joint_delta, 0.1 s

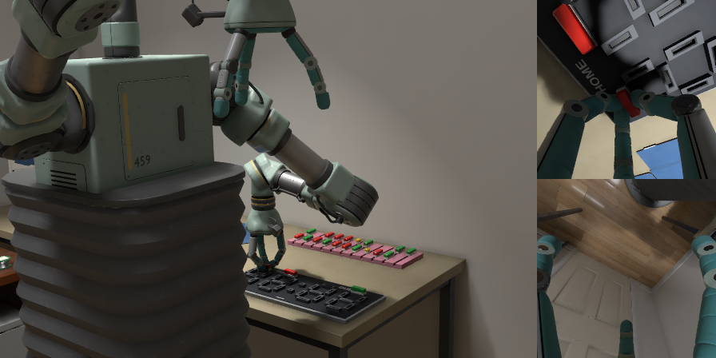R joints 119 22 -78 103 -106 133 129, 383 -70 506, 0 0 -100, 0 100 0, 142, tips 0 -82 147, 71 41 147, -71 41 147. L joints 41 32 143 128 -4 -123 -46, -53 469 32, -1 1 -100, -5 -100 -1, 5, tips 0 13 143, 4 -8 143, -5 -9 141. Torso joints 457. Base. Camera 948 -781 590, -60 77 -21, 79 61 -3

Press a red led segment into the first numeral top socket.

R502496501498501501502500 L494496508486501508502536t500467476i466525460m532524464 T499 B500500500
